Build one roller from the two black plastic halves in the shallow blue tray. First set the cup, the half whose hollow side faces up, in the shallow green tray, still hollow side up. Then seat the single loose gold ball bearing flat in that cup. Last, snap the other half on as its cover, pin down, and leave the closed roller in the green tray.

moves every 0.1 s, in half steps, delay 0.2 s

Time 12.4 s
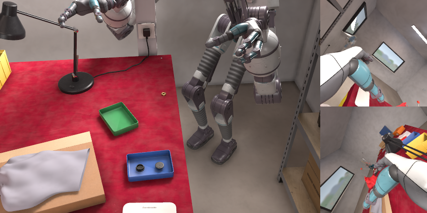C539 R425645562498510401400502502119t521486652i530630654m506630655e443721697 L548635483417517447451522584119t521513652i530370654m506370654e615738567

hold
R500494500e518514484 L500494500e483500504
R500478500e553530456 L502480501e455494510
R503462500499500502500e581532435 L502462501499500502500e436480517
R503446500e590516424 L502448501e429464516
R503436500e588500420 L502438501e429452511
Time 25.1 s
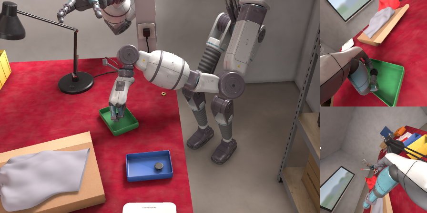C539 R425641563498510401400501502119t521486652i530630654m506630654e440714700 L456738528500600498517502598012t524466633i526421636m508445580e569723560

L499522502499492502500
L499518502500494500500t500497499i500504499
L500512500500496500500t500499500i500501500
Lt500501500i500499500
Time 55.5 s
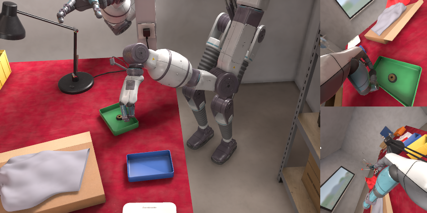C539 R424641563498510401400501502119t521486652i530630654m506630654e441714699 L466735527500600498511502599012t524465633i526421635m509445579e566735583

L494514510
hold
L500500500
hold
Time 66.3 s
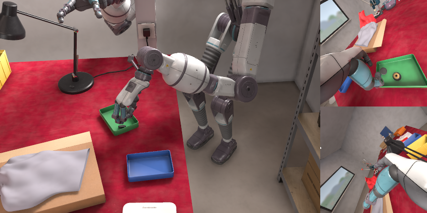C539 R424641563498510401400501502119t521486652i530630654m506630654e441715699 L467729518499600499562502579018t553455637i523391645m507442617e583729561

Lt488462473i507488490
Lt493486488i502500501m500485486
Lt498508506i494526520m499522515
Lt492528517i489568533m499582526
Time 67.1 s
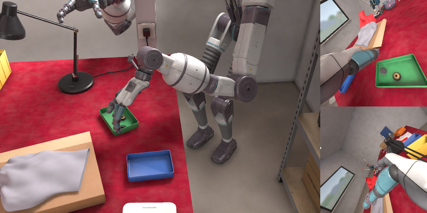C539 R424641563498510401400501502119t521486652i530630654m506630654e441715699 L467729518499600499562502579000t569398608i525388658m508391653e583729561

Li499500500m502502490
Lt487510498i498492502m501500495
L500506500t489508497i498489502
L497520497t490508497
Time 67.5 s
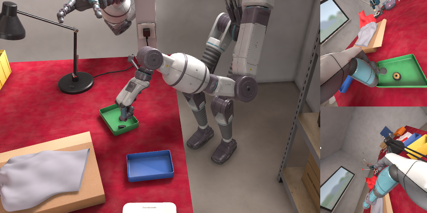C539 R424641563498510401400501502119t521486652i530630654m506630654e441715699 L467729518499600499562502579000t544435606i528450650m507446597e583729561

L495532496t488512497i497489502
L497536495t489512496i496485504
L498534496t495505497i498494501
L500530497t497502497i499498502
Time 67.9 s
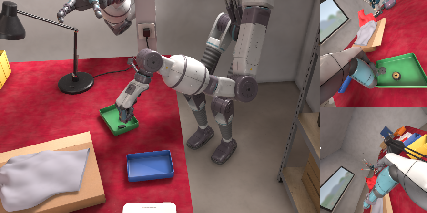C539 R425641563498510401400501502119t521486652i530630654m506630654e441715699 L466732517499600499562501579000t537441605i527444650m508446593e583729562

L497524497i499499502
L495518496t498500498i499501502
L491510495i499496502
L490504494i500501501
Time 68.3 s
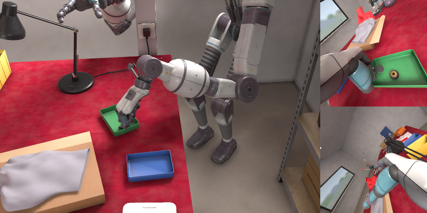C539 R424641563498510401400501502119t521486652i530630654m506630654e441715699 L466738517499600499562501579000t531447601i526440652m508446593e585731564

L488502493t500499500
L488502493t500499499i500502500
L487502494
L487502494
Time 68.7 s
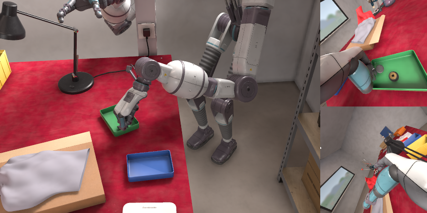C539 R425641563498510401400501502119t521486652i530630654m506630654e441715699 L464740515499600499562502579000t530446600i526441653m508446593e583730564

L487502494
L487502494
L487502494
L487502497
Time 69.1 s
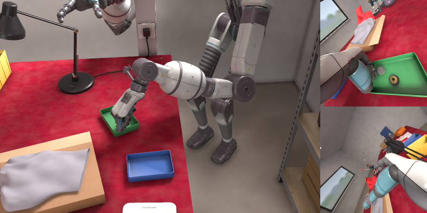C539 R425641563498510401400501502119t521486652i530630654m506630654e441715699 L461740514499600499562501579000t530446600i526443653m508446593e581730563

L491502498i500498500
L494502501
hold
Li499495502
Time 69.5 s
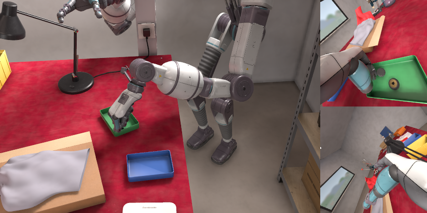C539 R424641563498510401400501502119t521486652i530630654m506630654e441715699 L459740513499600499562501579000t530446600i526443653m508446593e579729563

Li500501500
Li499497501
Li500499500
Li500501500
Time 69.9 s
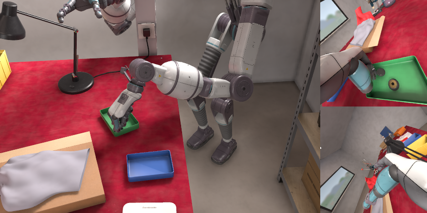C539 R425641563498510401400501502119t521486652i530630654m506630654e441715699 L459740514499600499562502579000t530446600i526441653m508446593e579729563

Li500501500
Li501507497
L499502502i501505498
L493500505i501505498
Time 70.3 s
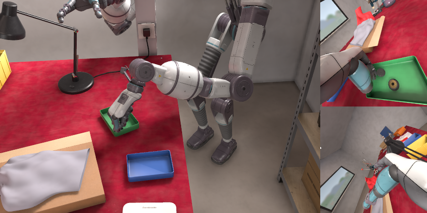C539 R425641563498510401400501502119t521486652i530630654m506630654e441715699 L459740514499600499562502579000t530446600i526442653m508446593e579729563

L492498509i499497502
L490498512i499494503
L491500514
L491500514
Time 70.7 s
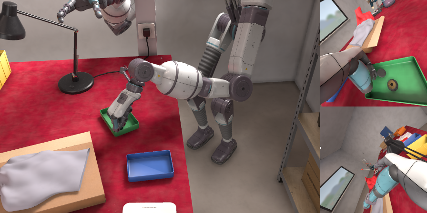C539 R424641563498510401400501502119t521486652i530630654m506630654e441715699 L458740514499600499562502579000t530446600i527446651m508446593e578729564

L494502513i500499500
L493502512
L496500505
L500496497i499499501
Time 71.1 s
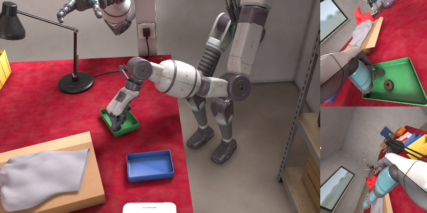C539 R424641563498510401400501502119t521486652i530630654m506630654e441715699 L456740517499600499562502579000t530446600i526440654m508446593e576729565

L505488494
L504482495i500499500
L503486497i500501500
Li500503499
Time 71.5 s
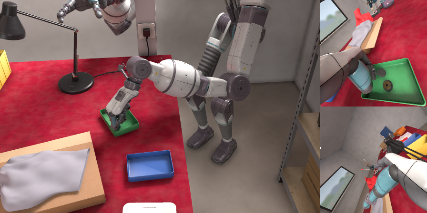C539 R424641563498510401400501502119t521486652i530630654m506630654e441715699 L456739517499600499562502579000t530446600i526440653m508446593e576729565

Li500502500
hold
hold
L495492506i500499500e498494493
L493486512i500499500
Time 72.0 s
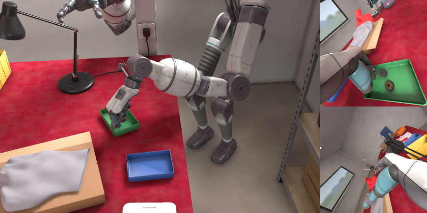C539 R424641563498510401400501502119t521486652i530630654m506630654e441715699 L456737517499600499562502579000t530446600i526441654m508446593e576729564

L489486517e494492492
L488494521e498492490
L489502519e502490486
L491508514e506492487
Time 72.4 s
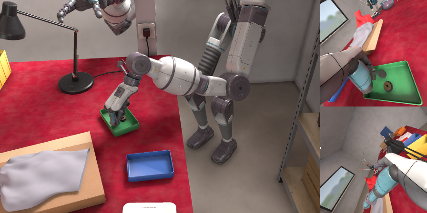C539 R424641563498510401400501502119t521486652i530630654m506630654e441714699 L455735519499600499562502579000t530446600i526441653m508446593e575728563

L496512505e506496492
L500510500e505500497
L503508497
L503506497
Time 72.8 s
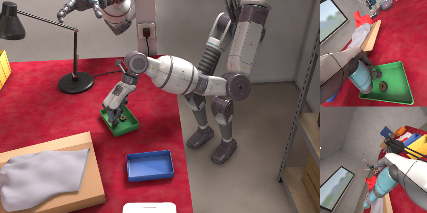C539 R424641563498510401400501502119t521486652i530630654m506630654e441714699 L453736522499600498562502579000t530447600i526441653m508446593e575726561

L502504494
L504506495
hold
Li500498501
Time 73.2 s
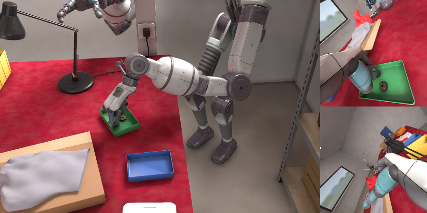C539 R424641563498510401400501502119t521486652i530630654m506630654e441714699 L454738521499600499562502579000t530447600i526441653m508446593e576726561

L500498500
L500494500
L500490500i499500500
L500488500
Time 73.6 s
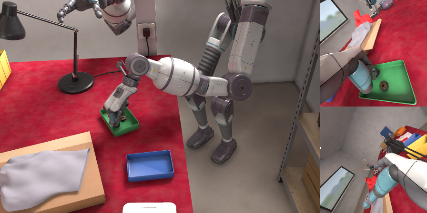C539 R425641563498510401400501502119t521486652i530630654m506630654e441714699 L454738521499600499562502579000t530446600i526440654m508446593e577726560

L500484500i500501500
L500482500
L500480500500492500500
L502482501500480500500
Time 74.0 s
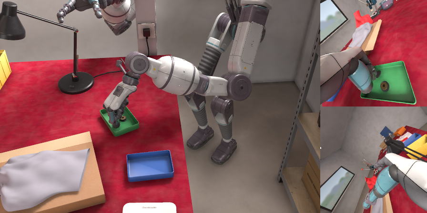C539 R424641563498510401400501502119t521486652i530630654m506630654e441715699 L454736521499600499562502579000t530446600i526440654m508446593e576726560

L505482504500462500500e476492501
L509484508500448500500e472482490
L514488509498436499500e471474478
L518494510500432497500e461482496
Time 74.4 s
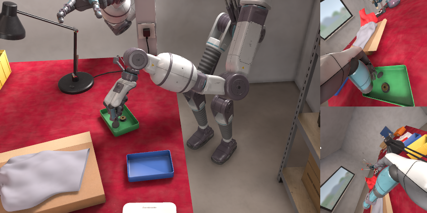C539 R424641563498510401400501502119t521486652i530630654m506630654e441715699 L454732521499600499551502586000t530446600i526440654m508446593e573725561

L516496508500432497500e449492517
L512498510500438497500e445498532
L506496508498452499500e450504539
L505498504498468499500e450522573
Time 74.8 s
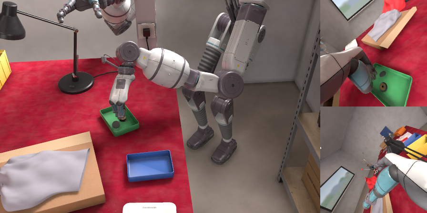C539 R425641563498510401400501502119t521486652i530630654m506630654e441715699 L458730522499600499509501600000t530446600i526440654m508446593e566722560

L503500503500484497500e462526567
L502504504500494497500
hold
L501500498
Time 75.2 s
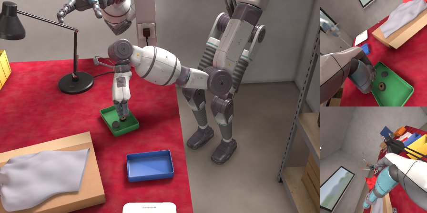C539 R424641563498510401400501502119t521486652i530630654m506630654e441715699 L459730524500600499484501599000t530446600i526440654m508446593e557725572

hold
hold
hold
hold
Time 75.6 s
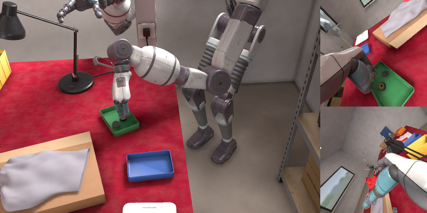C539 R424641563498510401400501502119t521486652i530630654m506630654e441715699 L459730524500600499483501599000t530446600i526440654m508446593e556726572

hold
hold
hold
hold
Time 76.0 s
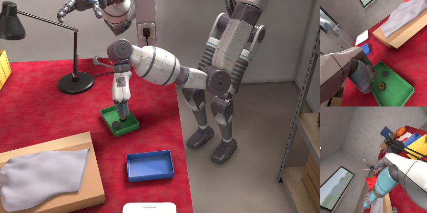C539 R424641563498510401400501502119t521486652i530630654m506630654e441715699 L459730524500600498483502599000t530446600i526440654m508446593e556726572

hold
hold
L489510501
L477520499
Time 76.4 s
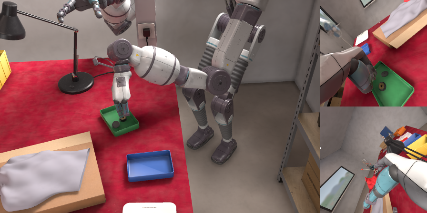C539 R424641563498510401400501502119t521486652i530630654m506630654e441715699 L459730524500600498483502599000t530446600i526440654m508446593e556726572

L470526501
L473526501
L482522500
L493518499
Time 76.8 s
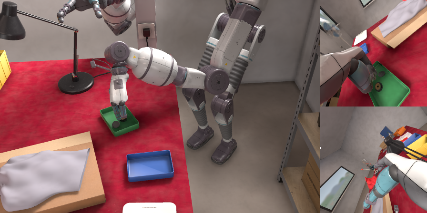C539 R424641563498510401400501502119t521486652i530630654m506630654e441715699 L456733524501600499483502599000t530446600i526440654m508446593e554725573

L500514500
L500510500
L500506500
L500506500
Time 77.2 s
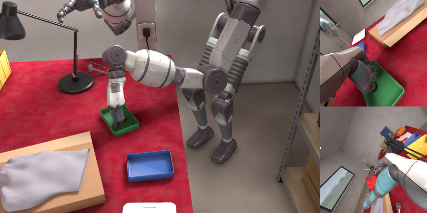C539 R424641563498510401400501502119t521486652i530630654m506630654e441715699 L453737524501600499483502599000t530446600i526440654m508446593e553725575

L500506500i500501500
L500508500
Li500501500
hold
